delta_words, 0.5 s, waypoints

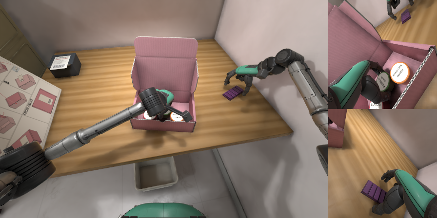R 333 455 493, 0 100 0, -59 0 81, 78, tips 15 0 124, 24 94 125, 6 94 126, -10 40 66, -22 39 60. L 1 471 372, -12 98 15, -40 9 -91, 51, tips 15 -13 124, 24 -79 125, 6 -78 125, -10 -42 56, -22 -42 51. Base. Head 0 44. Camera 496, 0 78 63, 100 0 0

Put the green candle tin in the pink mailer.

R right 2 down 25 away 1 cw 1 close 39t500519500i500477500m500478500r500500499l500500500 L up 48 open 6t500503500i500496500m500496500r500500500l501501500 B500500500
